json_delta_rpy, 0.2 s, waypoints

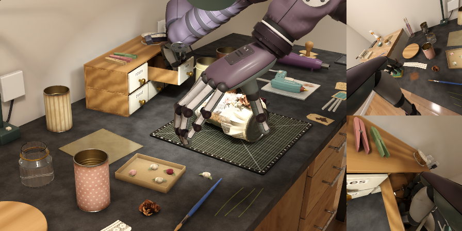R 518 -768 73, -14 -5 -99, 10 -99 3, 7, tips 16 25 121, 16 59 123, 7 35 80, -9 32 70, -22 31 62. L 558 -79 240, 0 0 -100, -100 0 0, 114, tips 15 24 137, 21 -109 141, 4 -109 141, -13 -110 136, -28 -111 118. Camera 767 573 583, -17 -89 -42, -98 18 2

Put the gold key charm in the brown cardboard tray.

{"right": {"position": {"x": -0.7, "y": 0.2, "z": -2.3}, "rotation": {"roll": 0.0, "pitch": 0.0, "yaw": 0.1}, "grip": 0.01, "thumb": {"thumb_x": 0.0, "thumb_y": 4.0, "thumb_z": 0.0}, "index": {"index_x": 0.0, "index_y": -5.0, "index_z": 0.0}, "middle": {"middle_x": -0.1, "middle_y": 0.0, "middle_z": 0.4}, "ring": {"ring_x": 0.1, "ring_y": 0.0, "ring_z": -0.2}, "little": {"little_x": 0.0, "little_y": 0.4, "little_z": 0.7}}, "left": {"position": {"x": 0.0, "y": -0.2, "z": 0.0}}}
